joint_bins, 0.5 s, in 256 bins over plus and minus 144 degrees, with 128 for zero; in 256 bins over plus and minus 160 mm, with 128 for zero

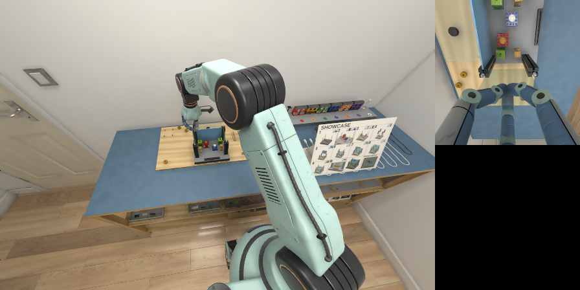R joints -23 43 71 1 60 -125, 572 256 221, 2 5 -100, -85 53 1, 0, tips 0 -7 146, 6 3 146, -8 5 147. Torso joints 321. Base. Head -7 53. Camera 41 200 764, 60 -8 -80, -13 -99 0

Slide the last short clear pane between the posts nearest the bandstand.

128 132 130 128 122 128 16 128 128 128 128 128 128 128 128 128 128 128 128 128 128 128
